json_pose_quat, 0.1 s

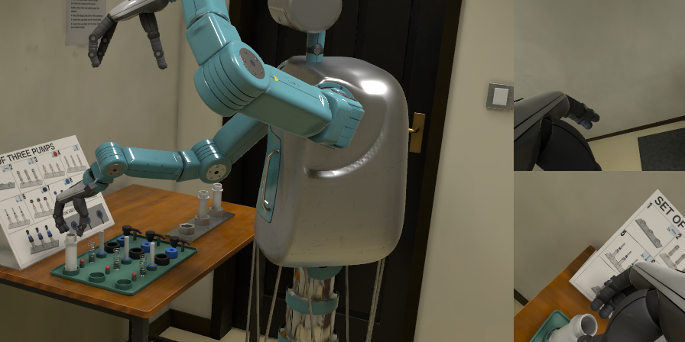R 592 -189 124, 0 0 -100, 87 -49 0, 34, tips 15 22 125, 21 71 125, 4 71 126. L 433 224 605, 0 0 -100, -100 0 0, 96, tips 15 12 123, 21 -106 124, 4 -106 125. Base. Camera 357 1535 761, -13 -96 -26, -99 11 7
{"right": {"position": [0.592, -0.189, 0.124], "rotation": [0.001, -0.864, -0.503, 0.000], "gripper": 0.034, "thumb": [0.015, 0.022, 0.125], "index": [0.021, 0.071, 0.125], "middle": [0.004, 0.071, 0.126]}, "left": {"position": [0.433, 0.224, 0.605], "rotation": [0.001, 0.707, -0.707, -0.001], "gripper": 0.096, "thumb": [0.015, 0.012, 0.123], "index": [0.021, -0.106, 0.124], "middle": [0.004, -0.106, 0.125]}, "base": [0.000, 0.000, 0.000]}

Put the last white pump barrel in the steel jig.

{"right": {"position": [0.592, -0.189, 0.112], "thumb": [0.015, 0.023, 0.125]}}
